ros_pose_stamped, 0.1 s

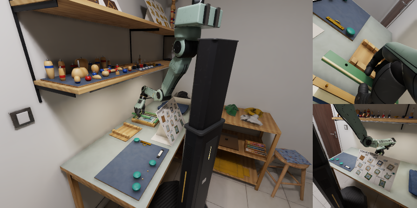R 554 2 103, 0 0 -100, -38 93 0, 10, tips 23 35 129, 24 75 131, 8 54 76, -13 52 67. Base. Camera -497 704 741, 71 -60 -38, -64 -77 3
pose: {position: {x: 0.5538, y: 0.0024, z: 0.1029}, orientation: {x: 0.192, y: -0.981, z: -0.002, w: 0.001}}
gripper: {position: 0.0104}
thumb: {thumb_x: 0.0229, thumb_y: 0.0350, thumb_z: 0.1287}
index: {index_x: 0.0243, index_y: 0.0749, index_z: 0.1307}
middle: {middle_x: 0.0081, middle_y: 0.0543, middle_z: 0.0757}
ring: {ring_x: -0.0134, ring_y: 0.0520, ring_z: 0.0674}
base: {forward: 0.0000, left: 0.0000, turn_left: 0.000}

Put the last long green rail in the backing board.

pose: {position: {x: 0.5577, y: -0.0139, z: 0.0767}, orientation: {x: 0.214, y: -0.977, z: 0.002, w: -0.001}}
gripper: {position: 0.0000}
thumb: {thumb_x: 0.0225, thumb_y: 0.0408, thumb_z: 0.1261}
index: {index_x: 0.0247, index_y: 0.0673, index_z: 0.1278}
middle: {middle_x: 0.0082, middle_y: 0.0534, middle_z: 0.0764}
ring: {ring_x: -0.0134, ring_y: 0.0521, ring_z: 0.0674}
